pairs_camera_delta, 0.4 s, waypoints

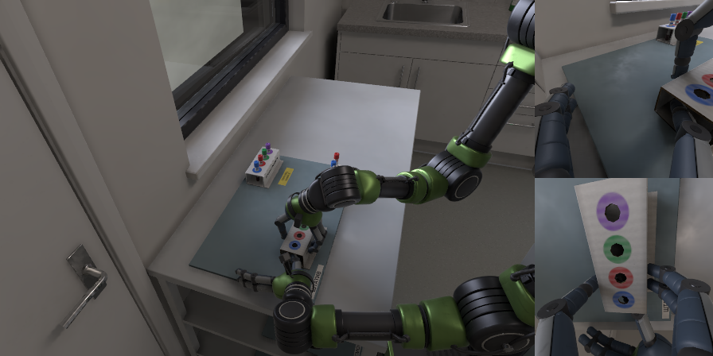R 82 162 925, -4 73 68, 91 31 -28, 60, tips 0 -40 145, 12 37 146, -12 37 146. L 0 218 897, -49 -19 85, 85 -29 43, 126, tips 0 75 146, 12 -74 147, -12 -74 147. Base. Camera 778, -5 -76 -65

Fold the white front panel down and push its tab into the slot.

R: position x=-4 y=+0 z=+1 rotation rx=+0.0 ry=+0.0 rz=-0.1 grip=-14 thumb thumb_x=+0 thumb_y=+5 thumb_z=-1 index index_x=+0 index_y=-6 index_z=-1 middle middle_x=+0 middle_y=-6 middle_z=-1 | L: position x=+2 y=+8 z=+7 rotation rx=-2.4 ry=-0.9 rz=+1.7 thumb thumb_x=+0 thumb_y=-1 thumb_z=+1 | base forward=+0 left=+0 turn_left=+0.0
